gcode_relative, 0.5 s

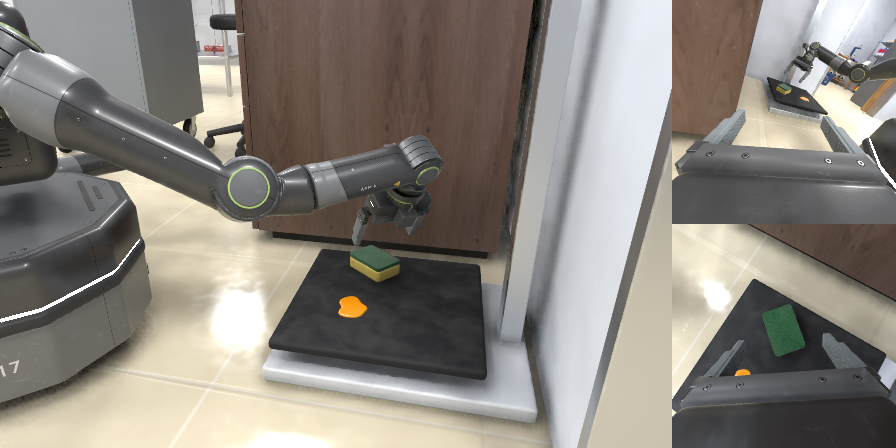R 668 -322 181, 8 51 -86, 99 -16 1, 110. L 438 198 208, 49 -87 -7, -82 -48 31, 110. Camera 115 -1035 600, 48 78 -41, 85 -53 0

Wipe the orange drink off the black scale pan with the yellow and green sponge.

T1 G91 G1 X3.2 Y21.4 Z-42.5 A0.0 B0.1 C-0.5 S110.0
